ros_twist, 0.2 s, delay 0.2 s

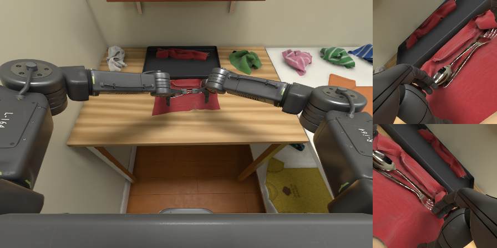R 622 -85 897, 1 0 -100, 100 10 1, 52, tips 13 7 104, 18 72 106, 3 72 105, -11 72 102, -23 74 92. L 604 81 897, 0 0 -100, -100 -10 0, 53, tips 13 -6 104, 18 -71 105, 3 -72 105, -11 -72 103, -23 -74 92. Base. Head 0 57. Camera 125 0 1437, 54 0 -84, 0 -100 0

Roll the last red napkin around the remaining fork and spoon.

right_twist: {linear: {x: -0.007, y: 0.000, z: -0.049}, angular: {x: 0.00, y: 0.00, z: 0.00}}
right_gripper: {position: 0.052}
right_thumb: {thumb_x: 0.000, thumb_y: 0.000, thumb_z: 0.000}
right_index: {index_x: 0.000, index_y: 0.000, index_z: 0.000}
right_middle: {middle_x: 0.000, middle_y: 0.000, middle_z: 0.000}
right_ring: {ring_x: 0.000, ring_y: 0.000, ring_z: 0.000}
right_little: {little_x: 0.000, little_y: 0.000, little_z: 0.000}
left_twist: {linear: {x: -0.004, y: 0.000, z: -0.048}, angular: {x: 0.00, y: 0.00, z: 0.00}}
left_gripper: {position: 0.052}
left_thumb: {thumb_x: 0.000, thumb_y: 0.000, thumb_z: 0.000}
left_index: {index_x: 0.000, index_y: 0.000, index_z: 0.000}
left_middle: {middle_x: 0.000, middle_y: 0.000, middle_z: 0.000}
left_ring: {ring_x: 0.000, ring_y: 0.000, ring_z: 0.000}
left_little: {little_x: 0.000, little_y: 0.000, little_z: 0.000}
cmd_vel: {linear: {x: 0.000, y: 0.000}, angular: {z: 0.00}}
head: {pan: 0.00, tilt: 0.00}
